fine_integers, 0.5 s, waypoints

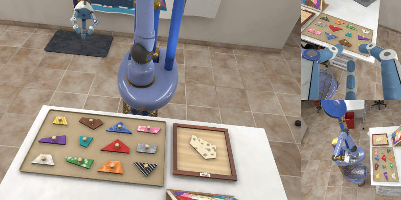R 131 -257 1229, 87 17 -45, 4 -96 -28, 36, tips 0 -26 146, 22 13 147, -22 13 147. Base. Camera 1047 68 1788, -70 0 -72, -8 99 7
13051,-25669,122934,-24651,1615,-14651,3590,0,-2591,14640,2245,1306,14691,-2244,1307,14690,0,0,0

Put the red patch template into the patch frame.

14787,-25821,121068,-25218,915,-13702,3674,0,-2628,14681,2292,1347,14706,-2292,1348,14706,-20,-16,4
